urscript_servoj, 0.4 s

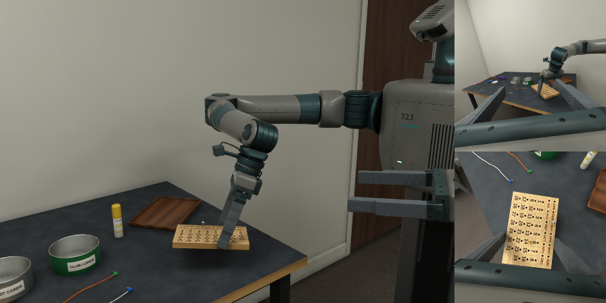R joints 91 48 -92 117 -112 91 113, 625 -281 82, 34 -17 -92, -67 -73 -11, 120. L joints 42 38 -26 123 -94 47 -12, 593 57 277, 37 -93 -9, -93 -37 2, 128. Torso joints 611. Camera 1237 386 545, -66 -70 -27, -72 69 -2
servoj([1.5925, 0.8406, -1.6066, 2.0377, -1.9591, 1.5858, 1.9662]) # right
rq_move(17) # right
servoj([0.7331, 0.6712, -0.4451, 2.1537, -1.6363, 0.8288, -0.2010]) # left
rq_move(0) # left
set_torso([0.611])

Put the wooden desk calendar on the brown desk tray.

servoj([1.5875, 0.9676, -1.5868, 2.1399, -2.0074, 1.3885, 1.5386]) # right
rq_move(50) # right
servoj([0.7328, 0.6712, -0.4453, 2.1538, -1.6372, 0.8285, -0.2006]) # left
